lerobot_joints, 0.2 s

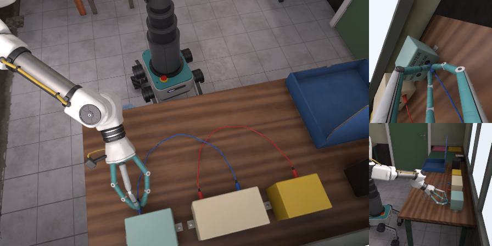R joints 102 59 -117 97 -146 39 79, 751 -348 50, 79 -6 -61, -61 5 -79, 7, tips 0 -6 198, 9 6 199, -12 5 199. Torso joints 275. Base. Camera 887 -261 781, -40 17 -90, 39 92 0
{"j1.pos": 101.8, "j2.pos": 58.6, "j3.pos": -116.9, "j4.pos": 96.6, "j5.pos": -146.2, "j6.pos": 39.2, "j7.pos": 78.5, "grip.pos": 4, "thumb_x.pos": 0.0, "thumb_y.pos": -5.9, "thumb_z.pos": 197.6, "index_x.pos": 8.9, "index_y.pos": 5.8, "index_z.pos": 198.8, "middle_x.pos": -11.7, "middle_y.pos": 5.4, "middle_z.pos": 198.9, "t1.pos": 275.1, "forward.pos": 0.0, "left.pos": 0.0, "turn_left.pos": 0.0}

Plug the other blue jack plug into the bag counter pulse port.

{"j1.pos": 101.6, "j2.pos": 58.4, "j3.pos": -116.7, "j4.pos": 96.3, "j5.pos": -146.5, "j6.pos": 39.1, "j7.pos": 78.7, "grip.pos": 0, "thumb_x.pos": 0.0, "thumb_y.pos": -4.2, "thumb_z.pos": 197.3, "index_x.pos": -4.0, "index_y.pos": -0.1, "index_z.pos": 193.8, "middle_x.pos": 3.3, "middle_y.pos": 0.9, "middle_z.pos": 193.9, "t1.pos": 275.1, "forward.pos": 0.3, "left.pos": 0.0, "turn_left.pos": 0.0}
